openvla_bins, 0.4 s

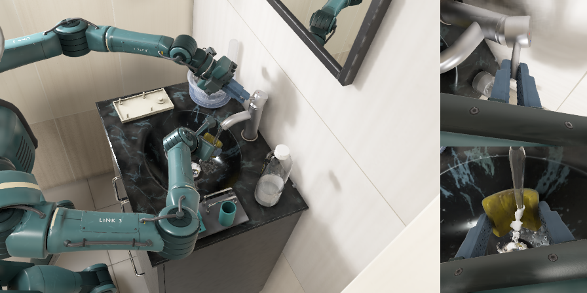R -35 -4 1204, 36 3 93, 79 53 -32, 63. L 64 -139 1086, 76 53 36, 59 -35 -72, 10. Base. Camera 1758, 9 -62 -78

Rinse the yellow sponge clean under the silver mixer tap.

126 126 129 128 128 128 144 128 128 128 128 128 128 0 128 128 128
